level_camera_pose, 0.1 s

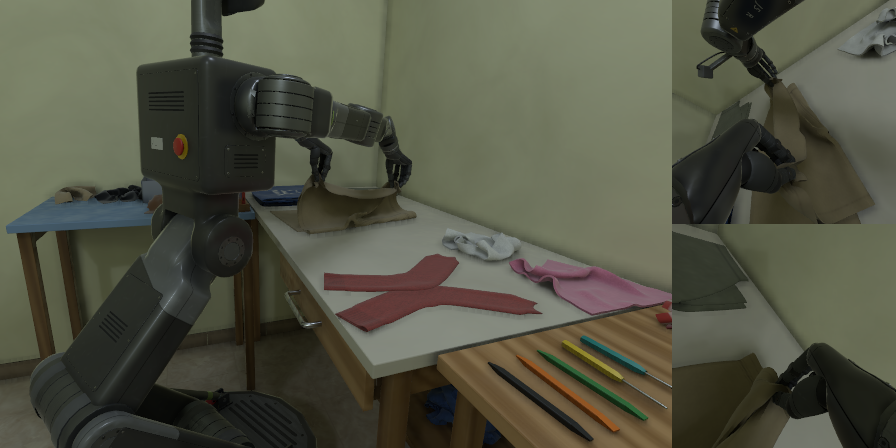R 220 216 1376, 0 100 -1, 71 0 71, 1, tips 15 36 125, 20 51 126, 5 52 125, -12 47 121, -27 49 109. L -44 175 1205, 0 100 0, -80 0 -59, 2, tips 15 -36 125, 22 -52 126, 5 -53 126, -13 -48 123, -28 -49 109. Base. Camera 1139, 1 26 96, 100 -4 0
R555554594500600499571500571001t500500500i500500500m500500500r500500500l500500500 L489544551500600500420500441002t500500500i500500500m500500500r500500500l500500500 B500500500

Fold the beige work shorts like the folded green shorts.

R556554591500600499572501570000t505535483i500481491m500490495 L490544549500600500419500441000t504463482i497520490m500511495r500501499 B504502504
